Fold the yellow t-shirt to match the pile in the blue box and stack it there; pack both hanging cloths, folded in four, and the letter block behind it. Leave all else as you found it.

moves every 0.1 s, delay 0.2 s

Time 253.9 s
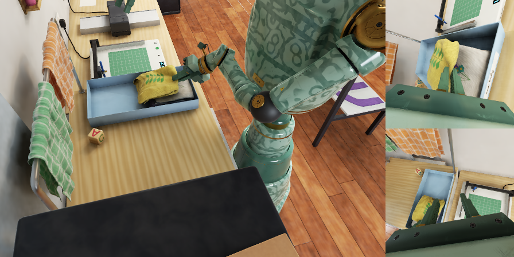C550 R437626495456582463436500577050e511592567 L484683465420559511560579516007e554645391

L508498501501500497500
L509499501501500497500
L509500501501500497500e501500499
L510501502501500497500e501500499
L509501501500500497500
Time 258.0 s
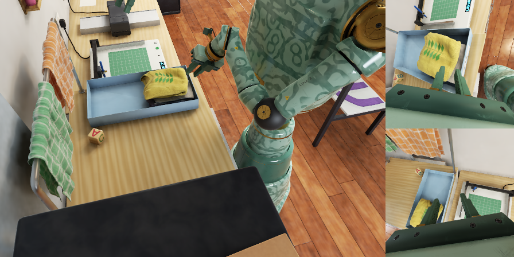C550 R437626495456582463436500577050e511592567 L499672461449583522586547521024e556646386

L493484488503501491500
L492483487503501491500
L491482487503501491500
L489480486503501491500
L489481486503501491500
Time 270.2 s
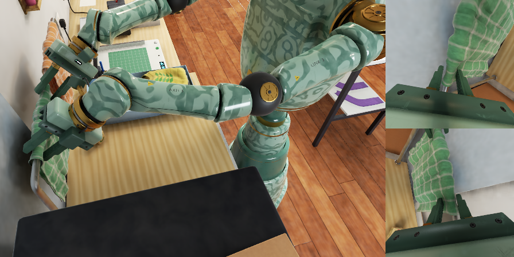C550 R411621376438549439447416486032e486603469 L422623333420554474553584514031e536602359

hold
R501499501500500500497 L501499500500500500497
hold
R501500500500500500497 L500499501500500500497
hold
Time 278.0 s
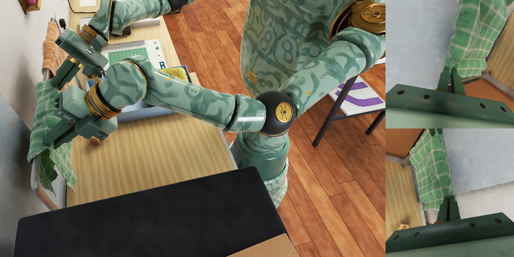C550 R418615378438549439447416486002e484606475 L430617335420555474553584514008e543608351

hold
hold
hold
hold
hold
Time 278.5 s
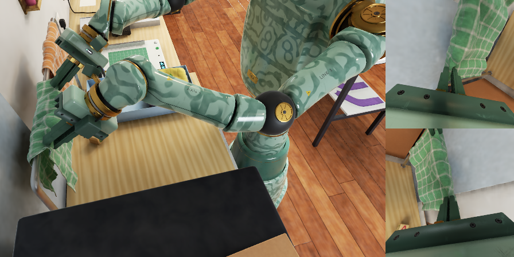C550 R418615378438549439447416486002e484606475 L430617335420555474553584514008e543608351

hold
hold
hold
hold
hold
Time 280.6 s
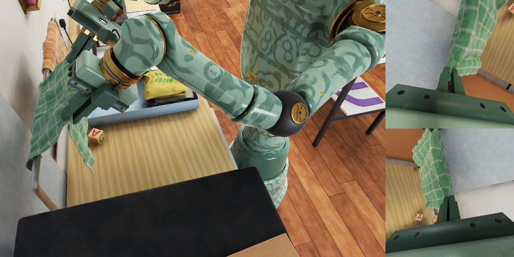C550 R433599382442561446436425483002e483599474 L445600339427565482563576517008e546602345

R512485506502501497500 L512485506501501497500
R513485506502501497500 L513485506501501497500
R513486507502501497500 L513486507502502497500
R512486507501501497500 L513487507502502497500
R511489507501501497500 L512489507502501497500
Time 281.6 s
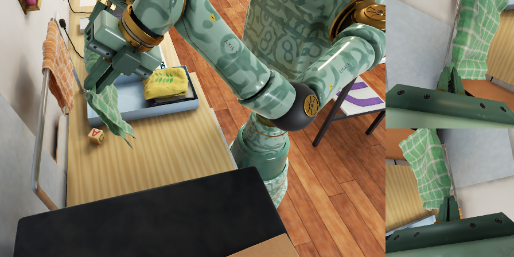C550 R445587389447569451429433481002e482591474 L457588346433574490571567519008e548594343

R507500509503501497500 L507501510502502497500
R507501511503502497500 L507501511503501497500
R507501512503502497500 L507501512503501497500
R507501512503501497500 L506501512503502497500
R506502513503501497500 L505502513503502497500
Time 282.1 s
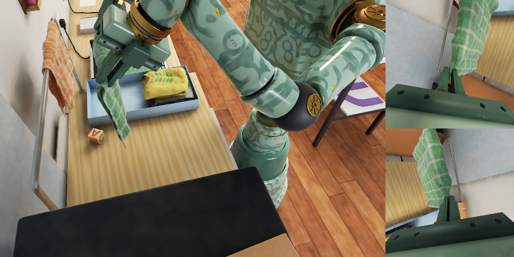C550 R449587394450574456425437480002e481590476 L461588351437578495575562520008e548594342

R504503512503501497500 L505502512502501497500
R502502508502501498500 L503501508501501498500
hold
R501499500
hold
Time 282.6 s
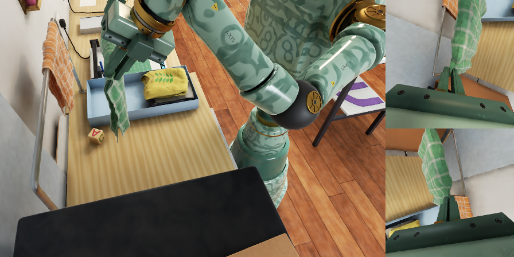C550 R451588399452578459422441479002e480589479 L462589356440580499578559521008e548593342

hold
hold
hold
hold
hold
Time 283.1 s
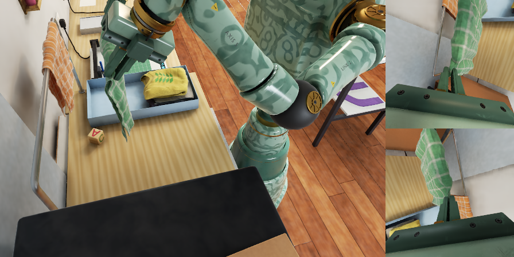C550 R451588399452578459422441479002e480589479 L462589356440580499578559520008e548593342

hold
hold
hold
hold
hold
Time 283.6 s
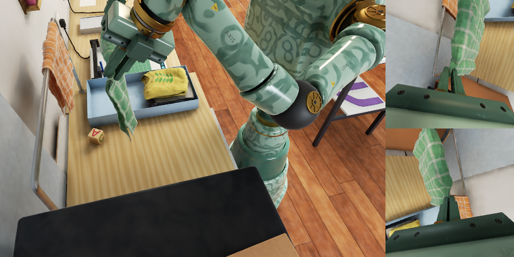C550 R451588399452578459422441479002e480589479 L462589356440580499578559520008e548593342

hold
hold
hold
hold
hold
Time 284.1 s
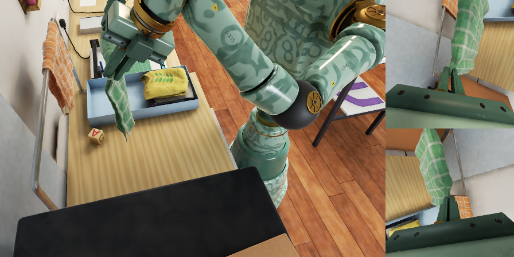C550 R451588399452578459422441479002e480589479 L462589356440580499578559521008e548593342

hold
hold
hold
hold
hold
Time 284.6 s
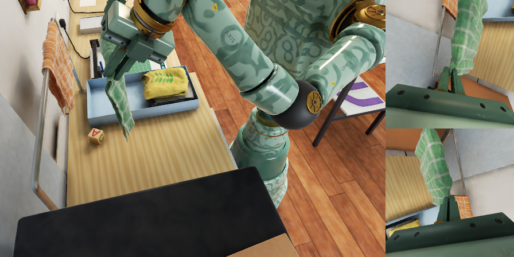C550 R451588399452578459422441479002e480589479 L462589356440580499578559521008e548593342

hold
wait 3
R501502500 L501502500
R500508500e497501505 L500508500e503503495
R500516500500500499500e495504509 L500515500e505507492
R500522500e494509509 L500523500e506512491
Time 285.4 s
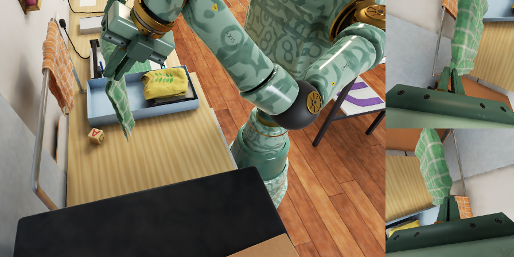C550 R451589399452578459422441479002e479589480 L462590356440580499578559520008e548594341

R500525500e495512509 L500525501e505515491
R500523501e495514506 L501523500e503516493
R501520501e496514504 L501520500e502516494
R501518501e496512504 L500519500e501515495
R501517500e496511503 L500517500e500514495
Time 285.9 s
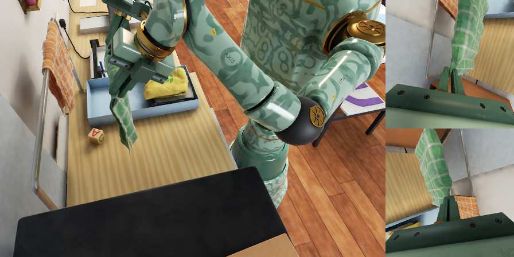C550 R450600399452578459422441479002e477594483 L462602356440580499578559520008e550600338

R500519500e496512503 L501519501e500516495
R500519500e496512504 L501519501e501515494
R501515501e496509504 L501515500e501512494
R502508501e497503504 L502507501e501506496
R502501501e499497503 Le501500498
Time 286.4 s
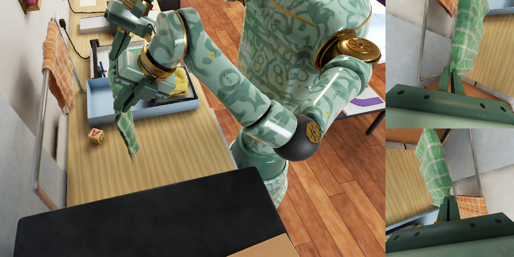C550 R450612399452578459422441479002e474602486 L462613355440580499578559521008e551610334

hold
hold
hold
hold
hold
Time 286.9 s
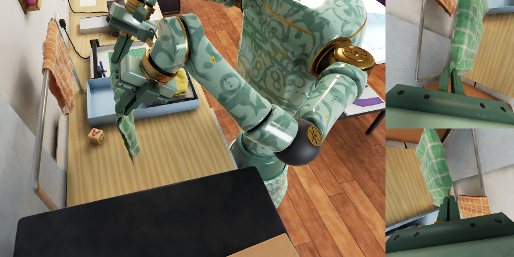C550 R451613399453578459422441479002e474601486 L462614356440580499578559521008e552610334

hold
hold
hold
hold
hold
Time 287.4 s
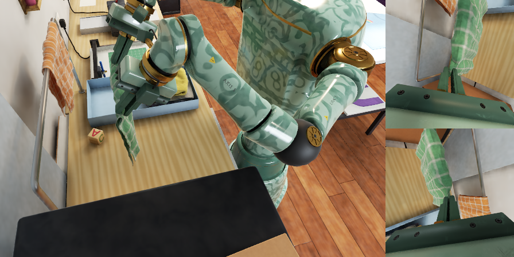C550 R451613399453578459422441479002e474601486 L462614356440580499578559521008e552610334

hold
hold
R501506500500495500500 L510506503501495499500
R502513499501489500500 L519513506502489499500
R503516498501487499500 L522516507502487499500
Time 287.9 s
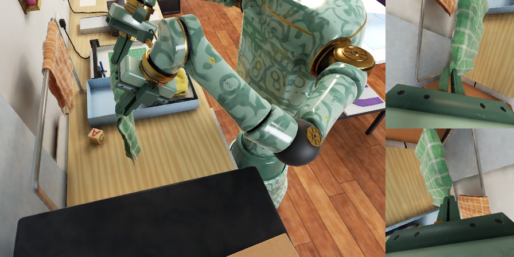C550 R451613399453578459422441478002e474603487 L463615356440580498578559521008e552610333

R504515497501488499500 L521516507502488498500
R503515496501488499500 L521516506502488497500
R503515496501487499500 L521515506502487497500
R503515496501487499500 L520515507502487498500
R504516496501488499500 L520515507502488498500
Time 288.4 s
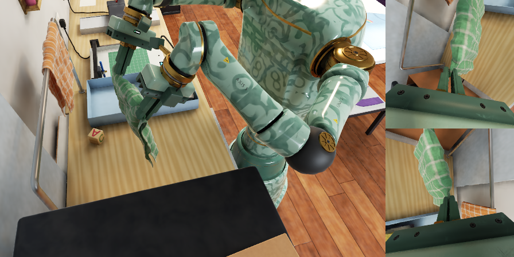C550 R452622397465580451428443460002e472612489 L474623359444582488572555541008e559610329

R504515495501488499500 L520515506502488498500
R504515494501487500500 L520516505502487498500
R504515494501487500500 L519516505502487498500
R505515494501488499500 L519515505502487498500
R506515491501487499500 L520515506502486498500
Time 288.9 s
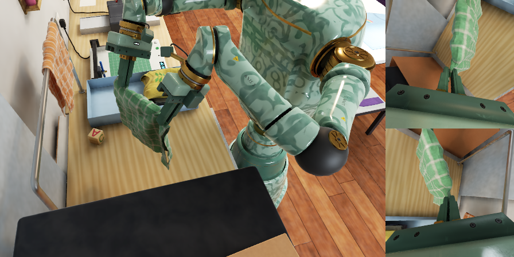C550 R454631394479581446440446442002e472619488 L485632363451584477561552560008e562607327

R507515488500485500500 L520515505502485498500
R508515484499484501500 L520515504502485499500
R509514479499484501500 L521514504501484499500
R510514476499485501500 L521514505501484499500
R511514475499485501500 L521514505502484499500
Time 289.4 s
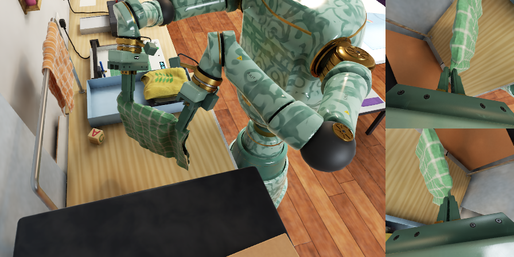C550 R457638388493582443455446428002e474624484 L494640365459586469546549574008e563604327

R511515476499484501500 L520515505502484499500
R510515476499484501500 L519515504502484499500
R510515478499484500500 L517515504502484499500
R510514482499485500500 L516515504502484499500e493495506
R508515488498485501500 L513515505502484499500e491499506
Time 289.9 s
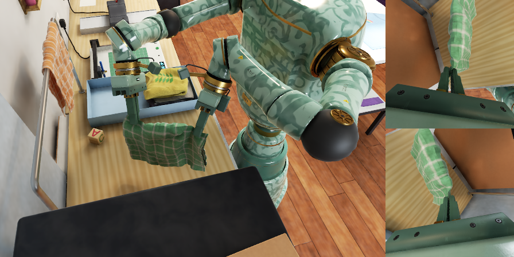C550 R463648374512581443482445418002e481628467 L506649368472587460519546587007e561597330

R506516493499485501500 L510516505501486499500e491500505
R504517500500491501500 L506517506501491499500e491502505
R502516505 L503517507
R501517511 L501517511
R500518514 L500518514
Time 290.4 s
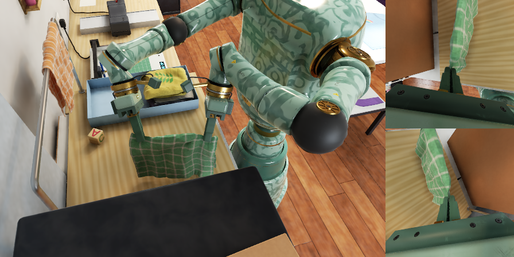C550 R466657369524581446501444417002e485630462 L511658370483589457499544590003e556598333

R499518515 L499518515
R499518516 L499517515
R500517516 L500517515
R501517516 L501517516
R501517517501499500500 L501517517
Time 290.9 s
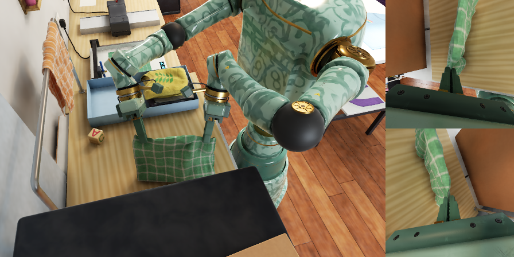C550 R466667377524581446501444417002e483640472 L511668378484589457499544590003e548602338

R500517518 L500517518e485513513
R500517519502500500500 L500516518e485514514
R501516518 L500516518
R501516517 L501516518
R500515517501500500500 L501515517
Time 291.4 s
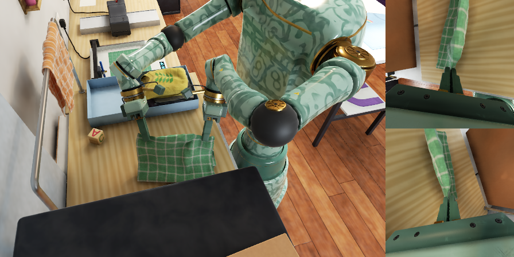C550 R466677387524582448501446416002e482647481 L511677387484589457499544590003e540608345

R500515516502500500500 L500514516
R501515515503499500500 L500514515
R500514515503499500500 L501515514
R500514515503500499500 L501514514
R501513514 L500513515
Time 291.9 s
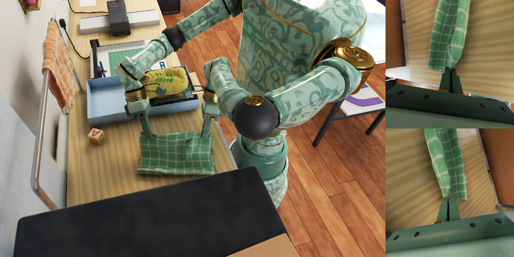C550 R466685395524583450502449414002e482652488 L511686396483589457499544590003e533614353

R501513513502500500500 L500513514e493512514
R500513514503500501500 L501513513e495514511
R500513513 L501512513e495513512
R501512512502500500500 L500512513
R500511512503500500500 L500511512
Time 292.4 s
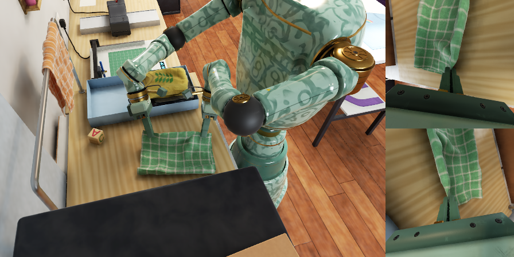C550 R466692402524585454501452412002e483655493 L511693403484589457499544590003e530619359

R500506507 L500506507
hold
R501500500 L501500500
hold
hold
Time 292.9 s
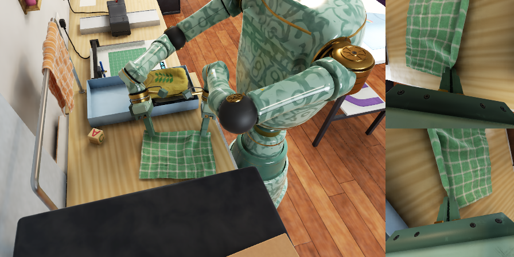C550 R466696407524587456501455411002e483656496 L511697408483589457499544590003e528623364

R500499501500500500510 L501499500500500500506
R500499500500500500506
L500499500500500500507
R501499500500500500504
hold
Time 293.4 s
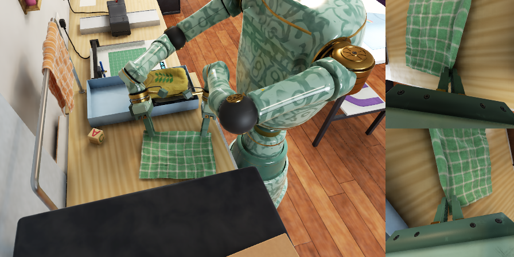C550 R466696407524587456501455411007e483656496 L511697408483589457499543590014e528623364

hold
R500499500500500500507 L501499500500500500508
hold
R500498500 L500498501
R500495502 L500496502
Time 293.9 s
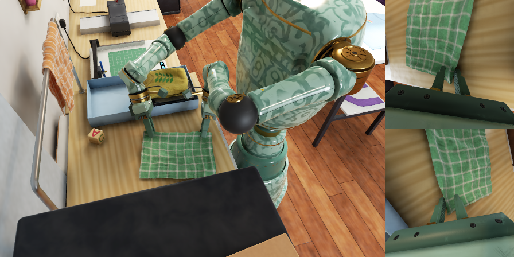C550 R466696407524587456501455411022e483656496 L511697408483589457499543590022e528623364

R500493505 L500493504
R500490507 L500489507
R500487508500500500503 L501486509
R501486507 L501486507
R502487506500501499500 L501488505500501500504
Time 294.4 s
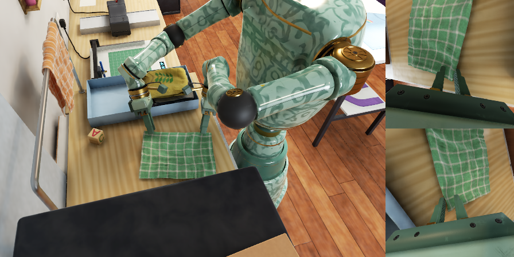C550 R466692409524587456501455411025e482654499 L511693410483589457499543590022e527618366

R504488503502506499500 L501490501502507500500e503498493
R505489502504513498503 L501490497504514499500e509506479
R508490501505516498500 L503491491505517498500e515510469
R511490501505515498500 L504492487505518499504
R514490502504515498500 L505492484505518499500
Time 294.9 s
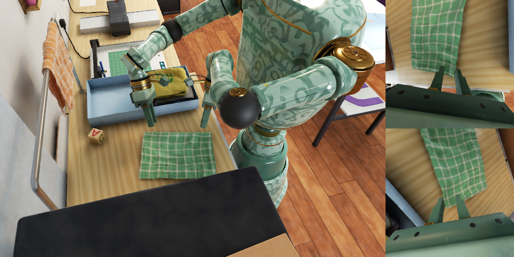C550 R468686411519588457485459410028e480651502 L511687410478591465516538591026e530618359

R516490502504516498504 L506492482505518499500
R518491502505516498500 L507492480505518499500
R519492502505515498500 L507493478505517498504
R520493502505516498500 L507495478505517498500
R520495502505516497504 L506496480505518499500
